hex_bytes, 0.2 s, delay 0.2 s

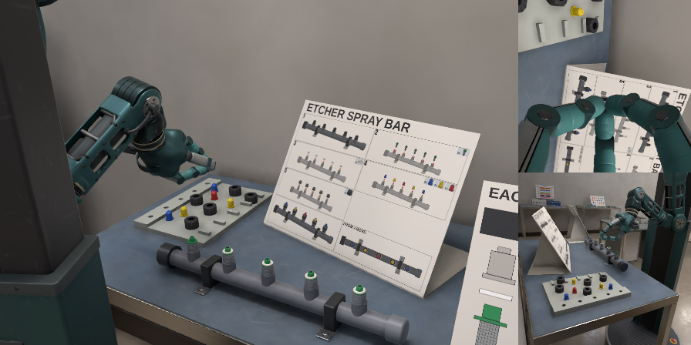R -134 368 988, 54 52 66, 62 -78 11, 3, tips 0 -9 153, 9 5 153, -9 5 153. Base. Camera 556, -2 37 93, 100 6 0

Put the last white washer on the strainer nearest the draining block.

6747F27DA84B560BCBFFF800800800800800800800800800800800800
